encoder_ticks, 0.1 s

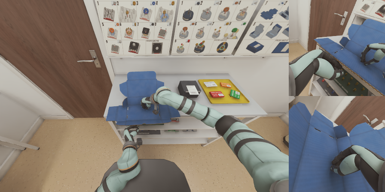R joints 49 32 -52 99 69 -71 28, 466 -9 17, 0 1 -100, 56 83 1, 3, tips 12 33 104, 18 49 105, 3 49 106. L joints -14 8 -51 125 -37 -75 153, 334 44 20, 71 -53 -46, -54 -83 12, 2, tips 13 -32 104, 17 -47 105, 3 -47 105. Torso joints 284. Base. Head 0 45. Camera 113 0 549, 65 0 -76, 0 -100 0
2609,2409,1451,3172,2834,1237,2371,3,12,33,104,18,49,105,3,49,106,1886,2134,1469,3467,1628,1190,3791,2,13,-32,104,17,-47,105,3,-47,105,284,0,0,2048,2048,2557

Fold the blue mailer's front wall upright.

2600,2405,1446,3163,2822,1245,2365,18,15,22,106,18,54,107,3,50,107,1935,2127,1481,3496,1715,1117,3692,3,13,-32,104,18,-47,105,3,-47,105,284,0,0,2048,2049,2557
